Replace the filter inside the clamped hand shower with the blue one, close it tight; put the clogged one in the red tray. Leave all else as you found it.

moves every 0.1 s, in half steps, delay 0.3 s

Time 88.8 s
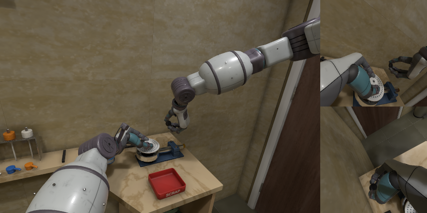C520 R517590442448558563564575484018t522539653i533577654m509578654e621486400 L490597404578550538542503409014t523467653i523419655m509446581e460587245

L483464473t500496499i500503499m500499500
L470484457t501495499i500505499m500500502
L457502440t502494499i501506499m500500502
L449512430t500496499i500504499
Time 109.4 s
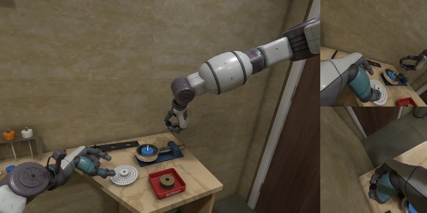C520 R517590442448558563564575484018t522539653i534577654m509578654e621486400 L459602371578550538542503409037t521481653i521402655m509446592e437577212

L502502500t500498500i500502500
L510508506t500495500i500505500
L521514511t500496500i500504500
L533524516t501500500i500501500
L541532522t500501500i500501500
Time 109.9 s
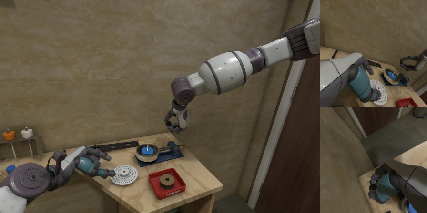C520 R517590442449558563564575484018t522539653i534577654m509578654e621486400 L459602371577550538543503410035t521480653i521403655m509446592e438577212

L539536520t501496499i501506499m500500499
L529536517t500499500i500502500m500500501
L516532509500500500500t500498500i500502500
L508524504i500498500
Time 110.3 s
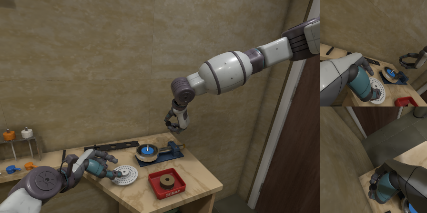C520 R517590442449558563564575484018t522539653i534577654m509578654e621486400 L465607374578550538542503409032t521479653i521406655m509446592e442580215

L504518502i500499500
L506518502t498500500
L504516502
L504514500500500500500t494501500
